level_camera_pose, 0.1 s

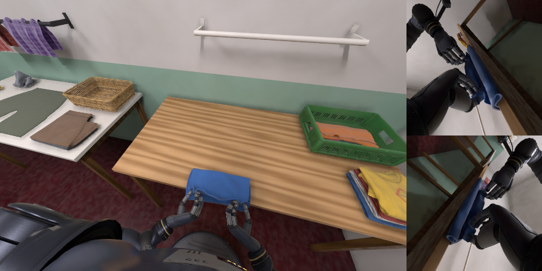R 145 585 152, 21 -10 97, -98 0 21, 20, tips 15 30 124, 21 65 125, 4 66 125, -12 64 121, -28 66 109. L -39 585 197, 27 -10 96, -96 -1 27, 12, tips 15 -34 124, 21 -61 125, 4 -61 125, -13 -61 122, -28 -62 110. Base. Head 14 48. Camera 616, 0 74 67, 100 0 0
R536646288521490597402500521020t500500500i500500500m500500500r500500500l500500500 L490646299527490596404499527012t500500500i500500500m500500500r500500500l500500500 B500500500 E500500

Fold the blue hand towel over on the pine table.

R537646288521490597402500521046t500486500i500513500m500512500r500512500l500513500 L490646299527490596404499527044t500518500i500483500m500484500r500485500l499484500 E499500
